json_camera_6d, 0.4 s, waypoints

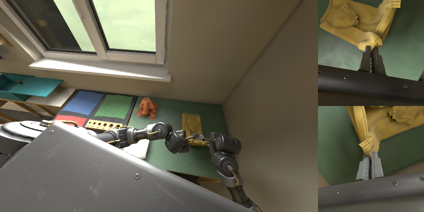R 305 229 649, 6 31 95, 12 -94 30, 5. L 170 214 658, 46 24 85, 11 94 -32, 4. Base. Head 22 53. Camera 787, 0 -60 -80
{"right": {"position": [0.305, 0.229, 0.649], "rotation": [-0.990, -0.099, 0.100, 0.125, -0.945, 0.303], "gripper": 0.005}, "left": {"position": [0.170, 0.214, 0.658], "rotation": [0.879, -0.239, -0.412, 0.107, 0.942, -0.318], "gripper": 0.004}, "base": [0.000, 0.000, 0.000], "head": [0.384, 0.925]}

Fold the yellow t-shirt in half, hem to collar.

{"right": {"position": [0.311, 0.163, 0.663], "rotation": [-0.980, -0.056, 0.189, 0.103, -0.963, 0.250], "gripper": 0.000}, "left": {"position": [0.179, 0.148, 0.671], "rotation": [0.865, -0.233, -0.444, 0.130, 0.959, -0.250], "gripper": 0.006}, "base": [0.000, 0.000, 0.000], "head": [0.382, 0.925]}
